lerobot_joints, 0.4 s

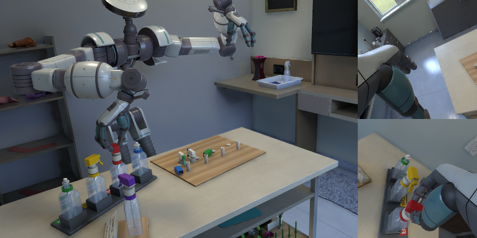R joints 106 66 -92 107 66 -116 139, 617 -495 209, -3 0 -100, -24 -97 0, 17, tips 21 40 152, 33 78 153, 8 78 153. L joints 78 71 -21 128 77 -103 43, 544 365 468, 0 0 -100, -100 0 0, 119, tips 21 14 152, 30 -130 154, 6 -130 154. Torso joints 508. Base. Camera 1637 -1058 656, -72 63 -31, 68 73 -9
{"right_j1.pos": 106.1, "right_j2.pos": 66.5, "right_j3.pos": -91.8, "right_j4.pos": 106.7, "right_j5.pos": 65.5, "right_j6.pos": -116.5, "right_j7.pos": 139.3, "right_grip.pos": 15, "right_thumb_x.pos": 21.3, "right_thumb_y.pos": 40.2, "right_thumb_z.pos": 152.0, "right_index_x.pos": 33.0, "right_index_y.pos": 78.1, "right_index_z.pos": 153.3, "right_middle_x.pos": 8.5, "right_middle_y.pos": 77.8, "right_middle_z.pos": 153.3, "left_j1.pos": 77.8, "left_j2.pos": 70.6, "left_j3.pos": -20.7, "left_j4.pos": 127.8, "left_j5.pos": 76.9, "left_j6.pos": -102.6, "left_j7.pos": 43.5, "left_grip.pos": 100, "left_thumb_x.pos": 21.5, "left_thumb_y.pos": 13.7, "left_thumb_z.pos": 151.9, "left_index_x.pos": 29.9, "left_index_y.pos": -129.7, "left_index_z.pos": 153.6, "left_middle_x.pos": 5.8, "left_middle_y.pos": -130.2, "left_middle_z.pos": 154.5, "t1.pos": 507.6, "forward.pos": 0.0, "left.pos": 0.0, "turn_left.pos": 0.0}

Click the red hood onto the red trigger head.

{"right_j1.pos": 109.2, "right_j2.pos": 66.4, "right_j3.pos": -95.5, "right_j4.pos": 106.6, "right_j5.pos": 66.8, "right_j6.pos": -115.2, "right_j7.pos": 139.6, "right_grip.pos": 4, "right_thumb_x.pos": 21.3, "right_thumb_y.pos": 39.2, "right_thumb_z.pos": 152.0, "right_index_x.pos": 32.2, "right_index_y.pos": 78.2, "right_index_z.pos": 153.4, "right_middle_x.pos": 7.7, "right_middle_y.pos": 77.9, "right_middle_z.pos": 153.4, "left_j1.pos": 78.2, "left_j2.pos": 70.4, "left_j3.pos": -20.8, "left_j4.pos": 127.8, "left_j5.pos": 76.9, "left_j6.pos": -102.9, "left_j7.pos": 43.5, "left_grip.pos": 100, "left_thumb_x.pos": 21.5, "left_thumb_y.pos": 13.7, "left_thumb_z.pos": 151.9, "left_index_x.pos": 29.9, "left_index_y.pos": -129.7, "left_index_z.pos": 153.6, "left_middle_x.pos": 5.8, "left_middle_y.pos": -130.2, "left_middle_z.pos": 154.5, "t1.pos": 506.7, "forward.pos": 0.0, "left.pos": 0.0, "turn_left.pos": 0.0}
